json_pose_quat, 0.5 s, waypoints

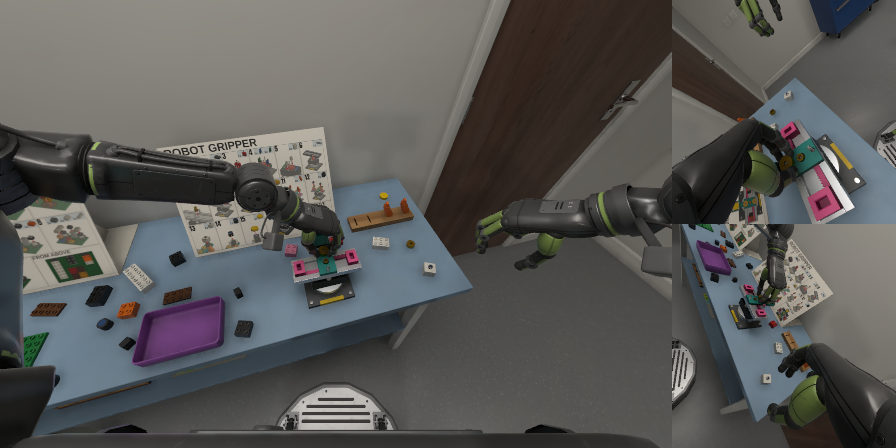R 343 -302 1042, 1 0 -100, 64 77 0, 48, tips 15 16 124, 24 78 125, 7 78 126, -10 40 66, -21 39 59. L 418 28 948, 1 1 -100, -22 98 0, 13, tips 20 -33 123, 25 -60 125, 5 -62 124, -10 -41 57, -22 -41 52. Base. Head 0 49. Camera 100 -2 1403, 66 0 -75, 0 -100 0
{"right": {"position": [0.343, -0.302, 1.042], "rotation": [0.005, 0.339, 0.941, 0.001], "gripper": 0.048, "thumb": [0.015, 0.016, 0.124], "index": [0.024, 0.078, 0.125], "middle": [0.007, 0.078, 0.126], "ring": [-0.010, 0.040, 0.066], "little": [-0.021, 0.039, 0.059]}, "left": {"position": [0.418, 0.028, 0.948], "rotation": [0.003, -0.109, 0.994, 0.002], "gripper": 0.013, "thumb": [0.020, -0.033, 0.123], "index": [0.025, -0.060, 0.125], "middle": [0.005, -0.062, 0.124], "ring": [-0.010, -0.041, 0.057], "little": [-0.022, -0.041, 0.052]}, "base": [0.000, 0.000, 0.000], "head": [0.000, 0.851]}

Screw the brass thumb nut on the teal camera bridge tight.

{"right": {"middle": [0.007, 0.078, 0.125], "ring": [-0.010, 0.041, 0.066]}, "left": {"position": [0.419, 0.029, 0.947], "rotation": [0.001, 0.091, 0.996, -0.005], "gripper": 0.000, "thumb": [0.012, -0.060, 0.111], "index": [0.021, -0.045, 0.119], "middle": [0.005, -0.049, 0.118], "ring": [-0.010, -0.043, 0.056], "little": [-0.021, -0.041, 0.052]}, "head": [-0.002, 0.850]}
